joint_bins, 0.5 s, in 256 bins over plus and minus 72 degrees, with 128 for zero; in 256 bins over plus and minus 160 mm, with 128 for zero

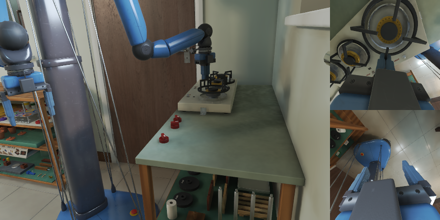R joints 2 -36 141 0 -105 -2, 215 -220 175, 0 0 -100, 0 -100 0, 94. L joints 69 6 100 0 -106 -86, 219 583 142, 0 0 -100, -28 -96 0, 6. Torso joints 784. Base. Camera 957 -358 384, -71 63 -32, 68 73 -7

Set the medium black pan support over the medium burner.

128 128 128 128 128 128 255 128 127 121 128 136 128 0 128 128 128 128
